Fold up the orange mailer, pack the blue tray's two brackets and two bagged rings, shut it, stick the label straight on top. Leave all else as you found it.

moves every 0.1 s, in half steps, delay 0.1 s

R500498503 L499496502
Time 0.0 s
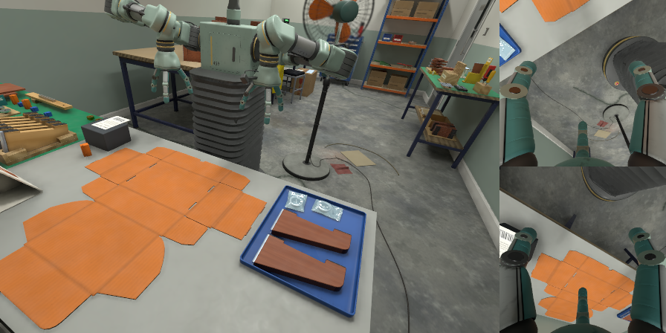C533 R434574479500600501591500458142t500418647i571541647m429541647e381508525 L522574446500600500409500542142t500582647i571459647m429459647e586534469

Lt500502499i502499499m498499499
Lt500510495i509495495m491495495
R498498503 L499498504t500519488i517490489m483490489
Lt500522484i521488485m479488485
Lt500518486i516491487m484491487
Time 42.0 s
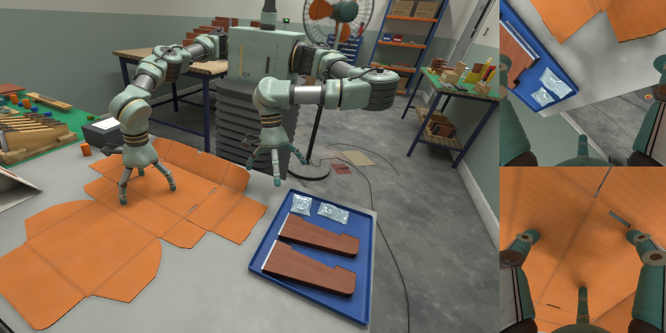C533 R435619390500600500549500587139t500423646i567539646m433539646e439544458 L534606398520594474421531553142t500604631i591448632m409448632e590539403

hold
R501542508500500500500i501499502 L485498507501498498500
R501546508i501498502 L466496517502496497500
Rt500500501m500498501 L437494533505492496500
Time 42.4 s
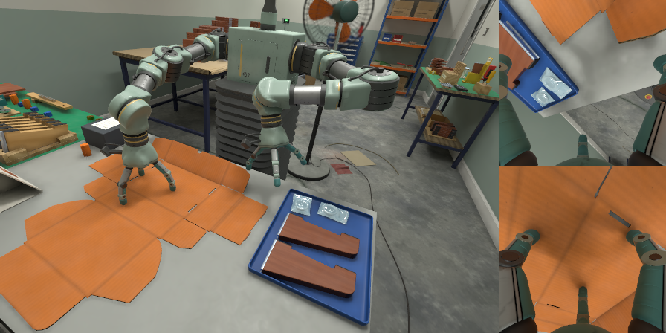C533 R435619390500600500549500587139t500423646i567539646m433539646e439544458 L533606399520594474421531552142t500604631i591448632m409448632e589539403

L410490546509490494500
L397488547512490494500
Ri500499500m500498501 L397488537512490494500
L411486508508492496500
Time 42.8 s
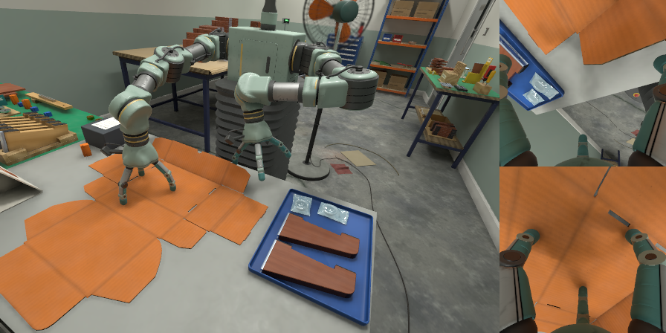C533 R436618390500600500550500587139t500422647i567538647m433539646e440545458 L520605406524595480419532550142t500604631i591448632m409448632e572539401

Rt500501500 L424484480506494499500
L437482457503496500500
L444482448t500501500e455488505
R501546508 L452484443e464492506
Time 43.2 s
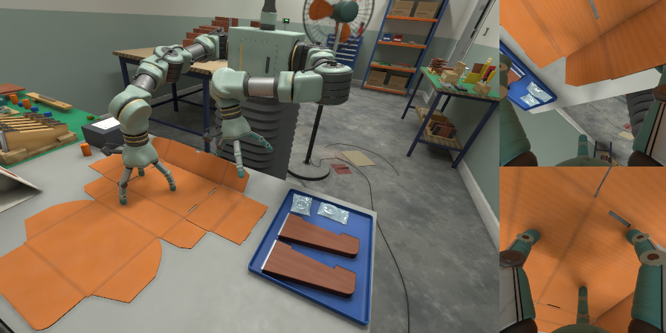C533 R436618390500600500550500587139t500423647i567539647m433539646e440545458 L506603405527595485418531548142t500604631i591448632m409448632e558537402

Rm500497501 L461488445
L471492455t500500499
L480496466
Ri500498500
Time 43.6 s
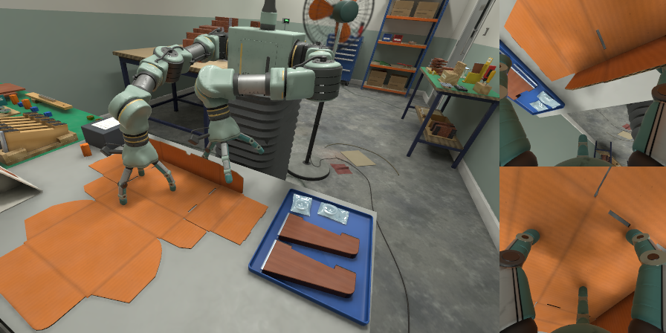C533 R436618390500600500550500587139t500422646i567539647m433539646e440545458 L499600395527595485418531548142t500604632i591448632m409448632e552536403

hold
L497500498499498502500
hold
hold
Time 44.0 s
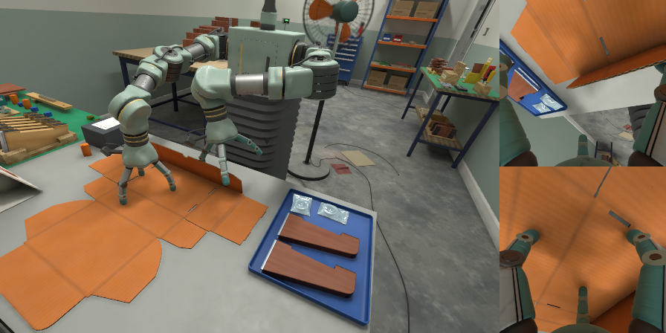C533 R436619390500600500550500587139t500422646i567539646m433539646e440545458 L498600393527595485418531548142t500604631i591448632m409448632e551535403

hold
Rt500502501m500496501 L494502491
Ri500498502 L488506482
Rm500496502 L483514473
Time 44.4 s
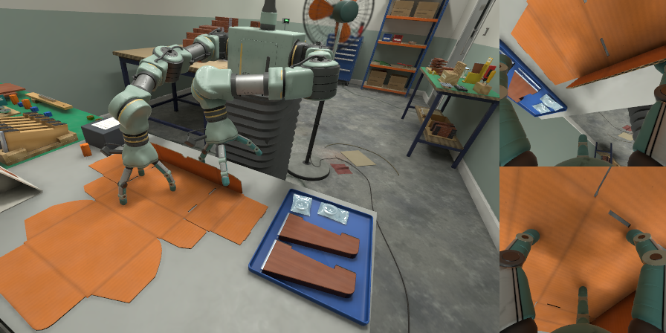C533 R436619390500600500550500587139t500422646i567539646m433539646e440545458 L497601392527595485418531548142t500604631i591448632m409448632e551536403

L484516471
L504508483
L529496501
L557488514t500499501
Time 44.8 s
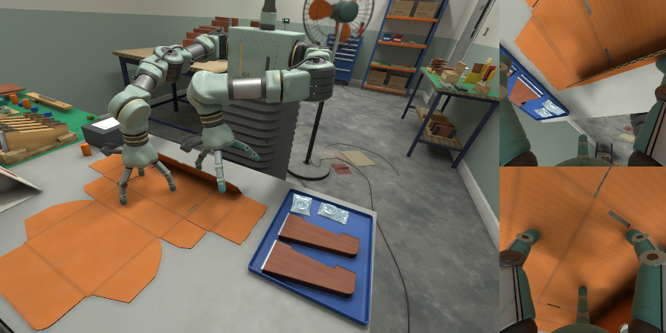C533 R436618390500600500549499587139t500422647i567539647m433539647e440545458 L496602389526595485418530548142t500605630i591448632m409448632e549537404

Rm499496500 L576490520
L590498518500500497500t500498502
L600510515500502497500e595508491
L605522511500504497500e598514497
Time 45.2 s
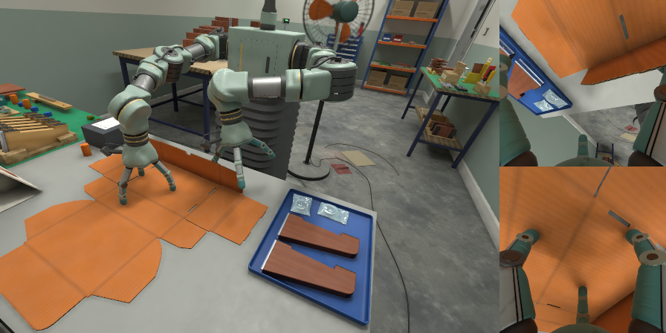C533 R436618390500600500549500587139t500422647i567539647m433539647e440545458 L510601392526595484418531548142t500604631i591448632m409448632e561535402

Rt500503501 L605530508500504497500e602522502
Ri501498500 L589532507
L567530506500502497500
L536520504
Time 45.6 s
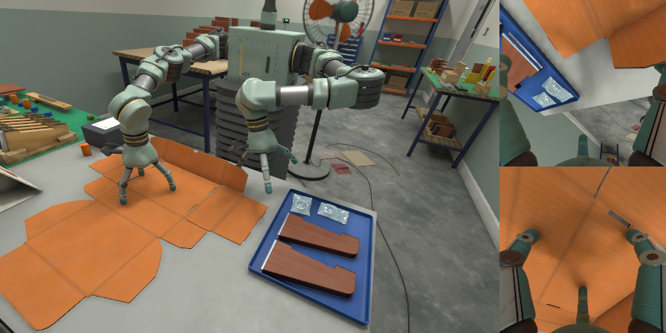C533 R436618390500600500549500587139t500422647i567539647m433539647e440544458 L528606393527595483419532549142t500604632i591448632m409448632e579538402

Lt500501499
hold
hold
hold
hold
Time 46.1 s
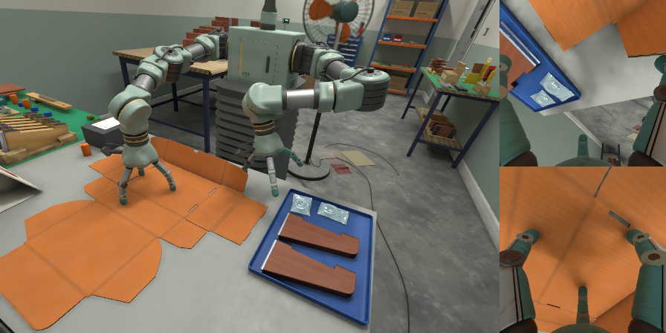C533 R436618390500600500549500587139t500422647i567539646m433539647e440544458 L531608394527595483420532550142t500604631i591448632m409448632e583540402

hold
Rt500503501 L497500498
hold
Rt500504501
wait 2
L492508487500496497500
L484512471500494497500
